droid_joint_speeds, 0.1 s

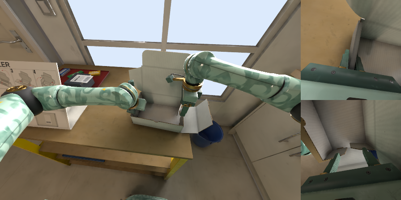R joints 97 29 -82 100 124 -116 24, 515 -107 886, 0 1 -100, 99 -10 0, 69. L joints 89 37 -90 117 76 -96 107, 537 116 826, 49 -5 -87, -11 -99 0, 13. Torso joints 218. Base. Camera 196 10 1252, 69 8 -72, 11 -99 0

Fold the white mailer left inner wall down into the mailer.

[0.00, 0.00, 0.00, 0.00, 0.00, 0.00, 0.00, 0.34, -0.04, 0.00, -0.01, -0.02, -0.06, 0.03, -0.02, 0.88, 0.000, 0.000, 0.000, 0.00]
